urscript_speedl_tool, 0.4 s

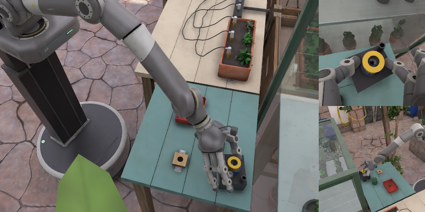R 211 854 386, 56 71 -43, -54 -8 -84, 52, tips 0 -39 175, 30 95 176, 0 37 178, -30 95 176. Camera 947, -4 80 60, 100 5 0

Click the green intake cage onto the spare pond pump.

speedl(in_tool([0.059, -0.014, -0.102, 0.04, 0.03, 0.00]), a=5)
rq_move(161)
set_thumb([0.000, -0.002, 0.003])
set_index([0.000, 0.060, -0.038])
set_middle([0.000, 0.002, 0.000])
set_ring([0.000, 0.050, -0.029])
